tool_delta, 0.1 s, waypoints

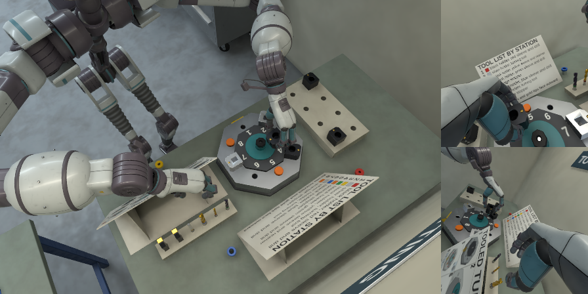R -140 874 306, 1 100 0, 100 0 9, 46, tips 21 25 153, 34 91 155, 9 91 155. L 131 975 544, -10 99 -13, -55 5 83, 45, tips 21 -25 153, 34 -90 154, 10 -90 154. Base. Camera 1164, -6 89 46, 100 7 0

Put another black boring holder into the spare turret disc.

R501500499500500501501t500500500i500500500 L526491498504502482486t504479496i499511498m499510497 B500500500
